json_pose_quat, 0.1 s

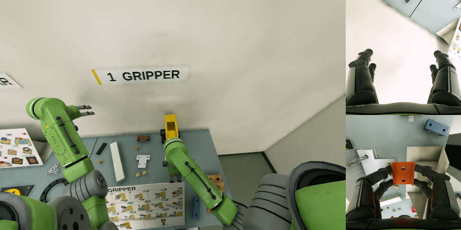R 288 -29 988, 1 1 -100, -100 0 -1, 41, tips 18 -29 146, 18 29 145, -18 28 145, -18 -29 146. L 563 480 1160, 55 32 -77, -51 86 0, 126, tips 18 74 147, 18 -74 147, -18 -74 147, -18 74 147. Base. Camera 110 -6 1643, 65 -6 -76, -9 -100 0
{"right": {"position": [0.288, -0.029, 0.988], "rotation": [0.005, -0.708, 0.706, 0.001], "gripper": 0.041, "thumb": [0.018, -0.029, 0.146], "index": [0.018, 0.029, 0.145], "middle": [-0.018, 0.028, 0.145], "ring": [-0.018, -0.029, 0.146]}, "left": {"position": [0.563, 0.480, 1.160], "rotation": [0.329, -0.247, 0.907, 0.089], "gripper": 0.126, "thumb": [0.018, 0.074, 0.147], "index": [0.018, -0.074, 0.147], "middle": [-0.018, -0.074, 0.147], "ring": [-0.018, 0.074, 0.147]}, "base": [0.000, 0.000, 0.000]}

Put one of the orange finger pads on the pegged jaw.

{"right": {"position": [0.295, -0.029, 0.988], "rotation": [0.006, -0.708, 0.706, 0.000], "gripper": 0.026, "thumb": [0.018, -0.004, 0.137], "index": [0.018, -0.007, 0.130], "middle": [-0.018, -0.008, 0.130], "ring": [-0.018, 0.008, 0.131]}, "left": {"rotation": [0.329, -0.247, 0.907, 0.090]}}
